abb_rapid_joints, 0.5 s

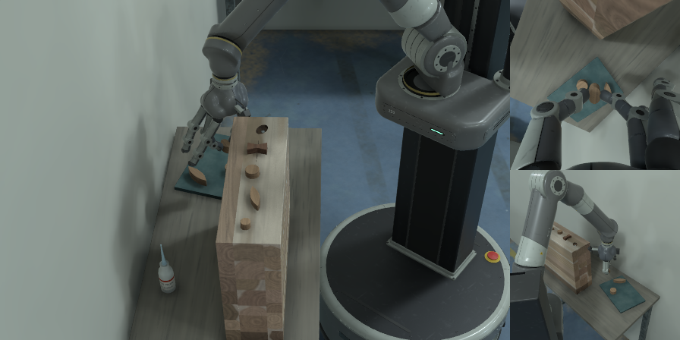R joints 30 29 -19 115 7 42 -52, 414 -354 167, 6 -2 -100, 94 -33 6, 16, tips 0 -21 175, 30 107 171, 0 18 177, -30 96 176. Torso joints 719. Base. Camera 1491 729 1444, -55 -50 -67, -65 76 -4
MoveAbsJ [29.9,28.7,-18.9,114.8,7.2,41.7,-52.4], vmax, fine, tool0;
g_MoveTo 15.8;
Set_thumb [0.0,-21.1,175.2];
Set_index [30.3,106.7,171.2];
Set_middle [0.0,18.0,177.4];
Set_ring [-30.3,96.0,175.6];
Set_torso [719.0];
Set_base [0.0,0.0,0.0];

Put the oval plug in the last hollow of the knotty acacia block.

MoveAbsJ [18.3,12.6,-30.9,112.4,-8.9,63.2,-25.7], vmax, fine, tool0;
g_MoveTo 1.0;
Set_thumb [0.0,-8.1,170.2];
Set_index [30.3,107.7,170.1];
Set_middle [0.0,-3.0,168.4];
Set_ring [-30.3,95.2,175.9];
Set_base [0.1,0.0,0.0];
